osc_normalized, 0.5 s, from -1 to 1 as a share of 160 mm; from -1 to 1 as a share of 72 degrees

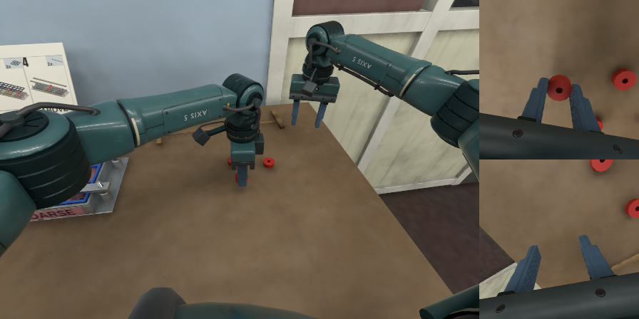R 571 -357 101, 0 0 -100, 47 88 0, 52. L 472 -143 52, -1 0 -100, 96 -27 -1, 30. Base. Head -17 43. Camera 109 -25 460, 70 -22 -68, -29 -96 0

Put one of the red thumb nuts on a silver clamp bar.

[0.071, 0.138, -0.020, 0.001, 0.002, 0.034, 0.05, 0.128, 0.396, 0.360, 0.005, -0.004, 0.035, 0.67, 0.000, 0.000, 0.000, 0.000, 0.000]
